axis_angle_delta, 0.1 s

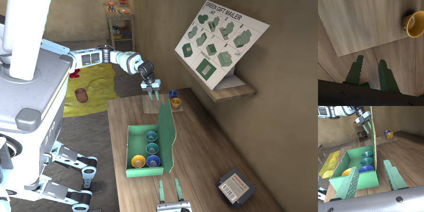R 545 -232 938, 0 99 -14, 100 0 0, 50. L 546 303 903, 28 -12 -95, 89 -34 30, 30. Base. Camera 445 -442 1553, 12 71 -69, 99 -11 6

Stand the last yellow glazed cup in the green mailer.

right position: 0.1 0.0 0.0
left position: 4.9 2.1 -0.3; rotation: 0.08 -0.09 0.99 4.8
